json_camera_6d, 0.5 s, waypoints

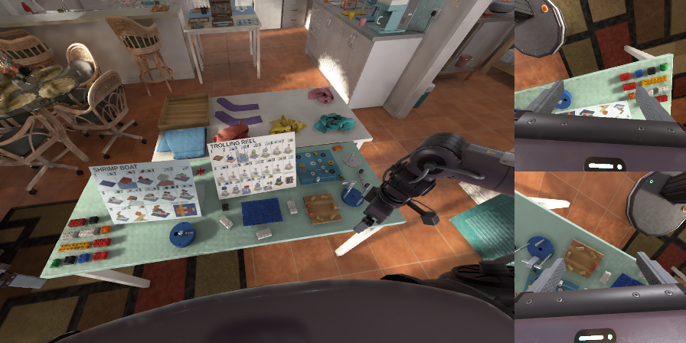R 349 142 578, 1 60 80, -72 55 -41, 110. L -579 254 440, 1 61 79, -98 -15 13, 110. Base. Camera 853, -2 -61 -79
{"right": {"position": [0.349, 0.142, 0.578], "rotation": [0.690, 0.575, -0.440, -0.723, 0.554, -0.412], "gripper": 0.110}, "left": {"position": [-0.579, 0.254, 0.440], "rotation": [-0.197, 0.781, -0.593, -0.980, -0.149, 0.130], "gripper": 0.110}, "base": [0.000, 0.000, 0.000]}

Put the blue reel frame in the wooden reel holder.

{"right": {"position": [0.253, 0.265, 0.652], "rotation": [0.970, 0.188, -0.157, -0.244, 0.776, -0.582], "gripper": 0.110}, "left": {"position": [-0.579, 0.254, 0.441], "rotation": [-0.197, 0.781, -0.592, -0.980, -0.148, 0.131], "gripper": 0.110}, "base": [0.000, 0.000, 0.000]}
